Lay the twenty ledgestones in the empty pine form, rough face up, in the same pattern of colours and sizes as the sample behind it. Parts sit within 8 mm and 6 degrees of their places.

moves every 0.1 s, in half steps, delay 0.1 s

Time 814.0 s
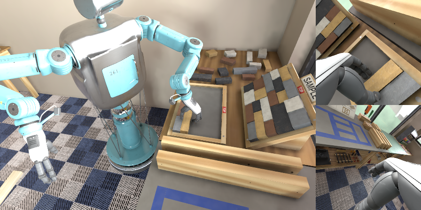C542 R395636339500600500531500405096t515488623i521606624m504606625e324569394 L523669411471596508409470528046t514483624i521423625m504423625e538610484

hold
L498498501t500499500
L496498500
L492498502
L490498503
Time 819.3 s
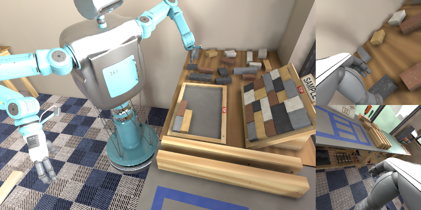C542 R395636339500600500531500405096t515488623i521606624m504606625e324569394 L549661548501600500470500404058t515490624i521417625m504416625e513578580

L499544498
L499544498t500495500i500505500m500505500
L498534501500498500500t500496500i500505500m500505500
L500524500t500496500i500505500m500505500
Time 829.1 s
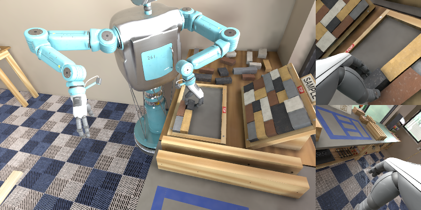C542 R415636384500600500506500400096t515488623i521606624m504606625e360569456 L531668438471595509409470527034t516478625i521429626m504429625e583600478

Lt500502500i500497500m500497500
Lt500506500i500494500m500495500
Lt499506500i500496500
hold
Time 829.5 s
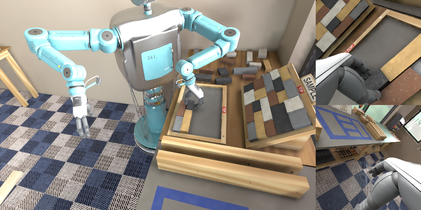C542 R415636384500600500506500400096t515488623i521606624m504606625e360569456 L531668438471595509409470527041t516482625i521425626m504425625e583599478

Lt499500500
hold
L498502501499500498500
L492502502
L487500505
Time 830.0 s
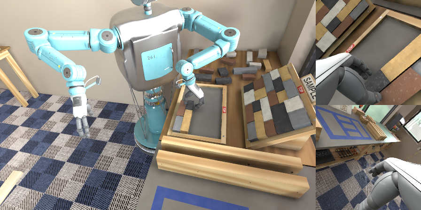C542 R415636384500600500506500400096t515488623i521606624m504606625e360569456 L531668438471595508408470527046t515484625i521423626m504423625e582600478

L489500504
L490500503
hold
hold
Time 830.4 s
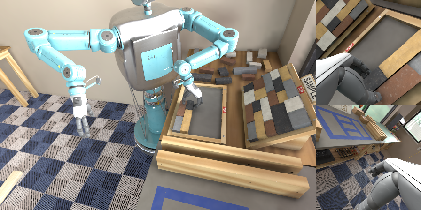C542 R415636384500600500506500400096t515488623i521606624m504606625e360569456 L529668439472596508408471527046t515484625i521423626m504423625e581600477

hold
hold
hold
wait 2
L503476501t500503500i500497500m500497500
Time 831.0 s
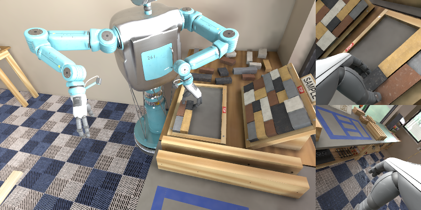C542 R415636384500600500506500400096t515488623i521606624m504606625e360569456 L529668439472596508408471527046t515484625i521423626m504423625e581600477

L511454503t500506500i500494500m500494500
L536448519496512497500
L562460536492524498500
L580476549489532497500e578466578
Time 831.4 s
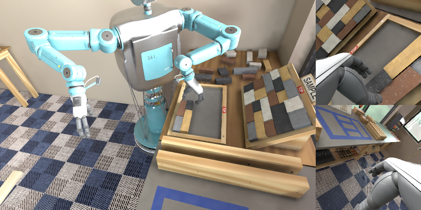C542 R415636384500600500506500400096t515488623i521606624m504606625e360569456 L530662440472596508409471528054t515488625i521419626m504419625e585596479

L585490553490534494500
L585498553490534494500
L586500555491534496500
L586500555491536496500e558484635
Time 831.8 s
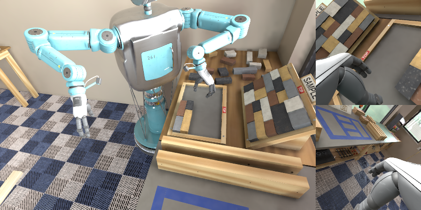C542 R415636384500600500506500400096t515488623i521606624m504606625e360569456 L549658451477597506418478553058t515490625i521417626m504417625e601591498

L586500555493536495500e544484643
L585500553493536495500e530488651
L588500554493534495500e513494658
L588500554493536495500e495500659
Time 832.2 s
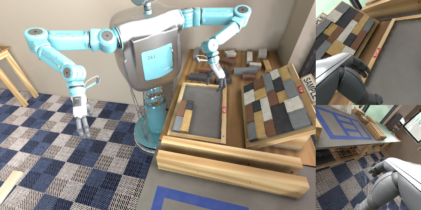C542 R415636384500600500506500400096t515488623i521606624m504606625e360569456 L568658462482598505434484574058t515490625i521417626m504417625e611588528

L588500554492536493500e480500651
L586502555492536493500
L586500555494536494500
L588500554494536494500
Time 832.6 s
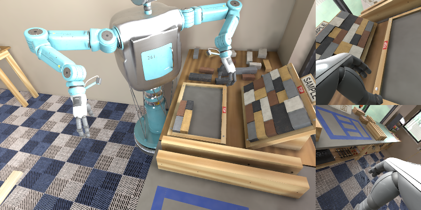C542 R415636384500600500506500400096t515488623i521606624m504606625e360569456 L586658473487599503455491589058t515490625i521417626m504417625e607588560

L588500554494536494500
L588500554495536491500
L588500554495536491500e473504542
L585504553496538493500e482506526
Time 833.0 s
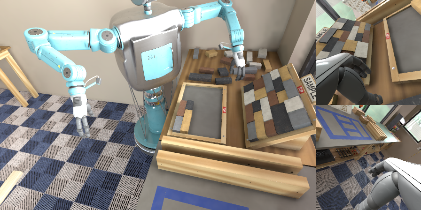C542 R415636384500600500506500400096t515488623i521606624m504606625e360569456 L604658485492600502479496598058t515490625i521417626m504417625e599588577

L584508551496538493500e491506512
L581512551498536492500e499506498
L575514547499534494500e506506490
L560510537499528494500
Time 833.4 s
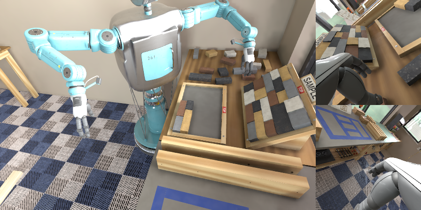C542 R415636384500600500506500400096t515488623i521606624m504606625e360569456 L620659494497600500501500600058t515490625i521417626m504417625e597590580

L544504526498520497500
L522502515501512497500
L507500505
hold
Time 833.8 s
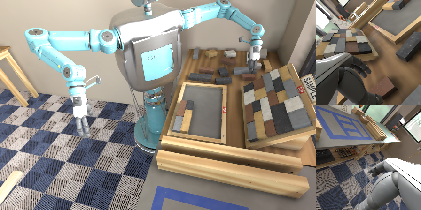C542 R415636384500600500506500400096t515488623i521606624m504606625e360569456 L632661502499600500520500598058t515490625i521417626m504417625e598590578

hold
hold
L502526503500498500500t500494500i500505500m500505500
L503550505500496500500
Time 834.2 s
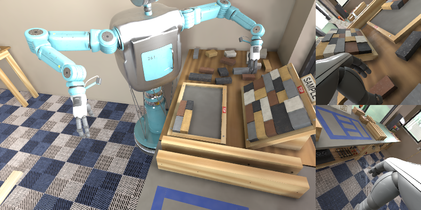C542 R415636384500600500506500400096t515488623i521606624m504606625e360569456 L632661502500600500520500598058t515490625i521417626m504417625e598590578

L502550503t500494500i500505500m500505500
L500536500t500496500i500505500m500505500
L500526500t500496500i500506500m500505500
L500520500t500496500i500506500m500505500
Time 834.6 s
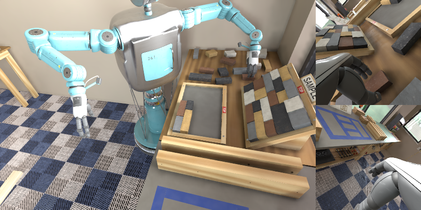C542 R415636384500600500506500400096t515488623i521606624m504606625e360569456 L633670502500600500518500598045t515483625i521423626m504423625e600590575

L500514500t500496500i500503500m500502500
Lt500496500i499500500m500499500
Lt500495500i500499500
L500500500t500495500
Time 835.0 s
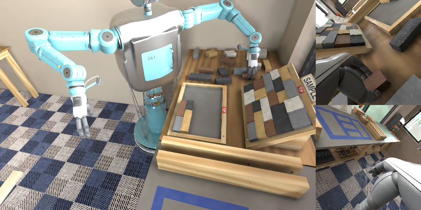C542 R415636384500600500506500400096t515488623i521606624m504606625e360569456 L633673503500600500518500598037t515479625i521427626m504427625e601590574

Lt500498500
Lt501490497i500508498m500504499
Lt501480494i499516496m500508498
Lt502473490i499521494m500510497
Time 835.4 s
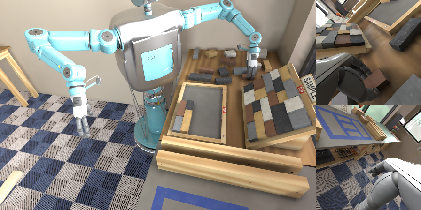C542 R415636384500600500506500400096t515488623i521606624m504606625e360569456 L633673503500600500518500598033t516475624i521428625m504426625e601590574

hold
Lt503473491
Lt503474491m501509498
L500486500
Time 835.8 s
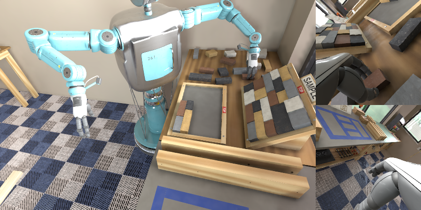C542 R415636384500600500506500400096t515488623i521606624m504606625e360569456 L633673503500600500518500598031t515474624i521429625m504427625e601590574

L500460500
L489436492500496500500
L468420479499490503500
L443430461501480506500
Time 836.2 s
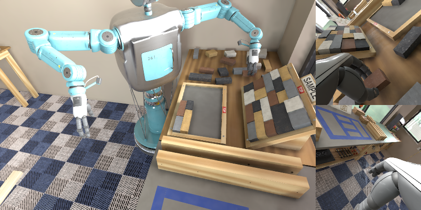C542 R415636384500600500506500400096t515488623i521606624m504606625e360569456 L631664501500600500516500599031t515474624i521429625m504427625e599590577

L423458445504472507500
L413484434504468507500
L408494430502466508500
L407498428503466510500
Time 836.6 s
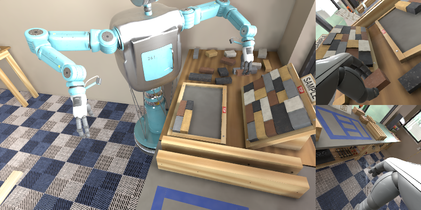C542 R415636384500600500506500400096t515488623i521606624m504606625e360569456 L615656490496600502497498600031t515474624i521429625m505427625e597588579

L409500427503466510500
L411500424505464509500
L413498423505464509500e542504408
L416498421504464507500e540498388
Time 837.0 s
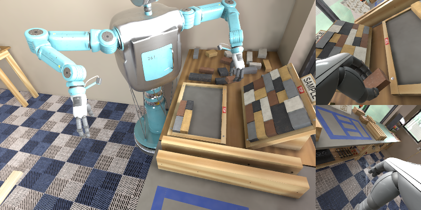C542 R415636384500600500506500400096t515488623i521606624m504606625e360569456 L595656475489599504473493596031t515474624i521429625m505427625e604588569

L416498421506464506500
L418500420508466507500
L419500417507466508500
L421498416507466508500e492506346
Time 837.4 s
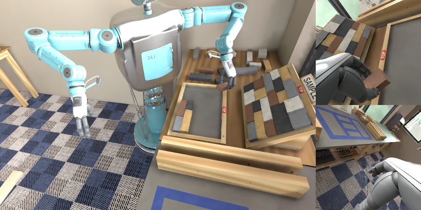C542 R415636384500600500506500400096t515488623i521606624m504606625e360569456 L578656458483598506451487586031t515474624i521429625m505427625e611589542

L421498416508466507500e476504346
L421498413510466506500e462502351
L423500412510466506500e447506360
L425498411510466506500e435508372
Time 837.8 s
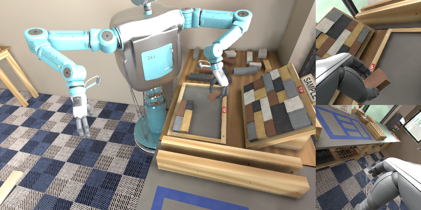C542 R415636384500600500506500400096t515488623i521606624m504606625e360569456 L561656440477597507432479570031t515474624i521429625m505427625e607590510

L427498410510468506500e425508384
L427500408510468506500e417508393
L429500407510468506500e405508400
L430500408509470504500e400508412
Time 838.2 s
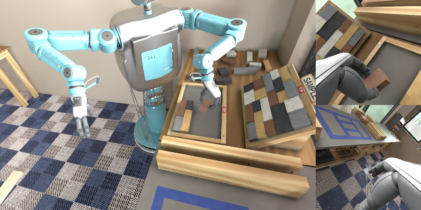C542 R415636384500600500506500400096t515488623i521606624m504606625e360569456 L548656423472596509420472552031t515474624i521429625m505427625e591591485

L437500412509470504500e392508423
L447500422509474504500
L461498439506480503500
L477500463503488501500
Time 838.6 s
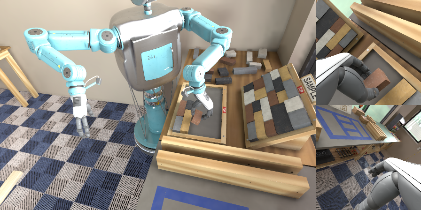C542 R415636384500600500506500400096t515488623i521606624m504606625e360569456 L534656405467594510412465532031t515474624i521429625m505427625e569593469

L493498483500494500500
L500498496
Lt504474491m500510497
hold
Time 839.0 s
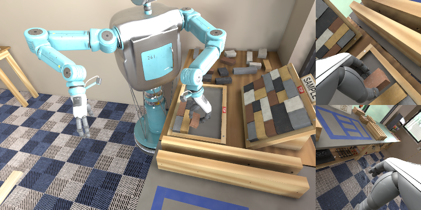C542 R415636384500600500506500400096t515488623i521606624m504606625e360569456 L531656401465593510410464526031t515474624i521429625m505427625e562594465

L502502499
L502514499500498500500
L501526497502496499500
L499534498
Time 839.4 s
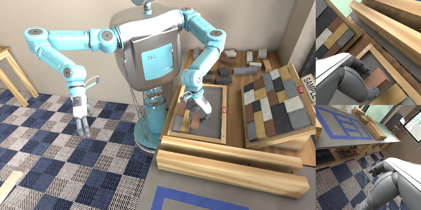C542 R415636384500600500506500400096t515488623i521606624m504606625e360569456 L531658400465593510410464525031t516474624i521429625m504428625e562594465

L497536499e489532501
L497534499
L496528497
L495520496
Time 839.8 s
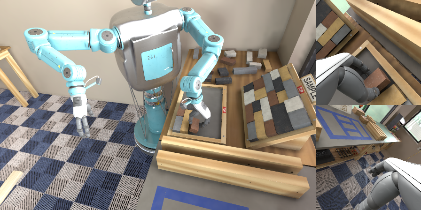C542 R415636384500600500506500400096t515488623i521606624m504606625e360569456 L531665400466593510410464524031t516474624i521429625m504428625e559600465

L494514497
L496508497
L499504498t501474491i499519495
L502502499
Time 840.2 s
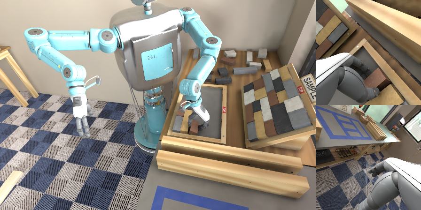C542 R415636384500600500506500400096t515488623i521606624m504606625e360569456 L530668399466593510410464524031t516474624i521429625m504428625e557602465

hold
hold
hold
L500500500t502480494i500515496m500507497
Lt500493498i500505499m500502499
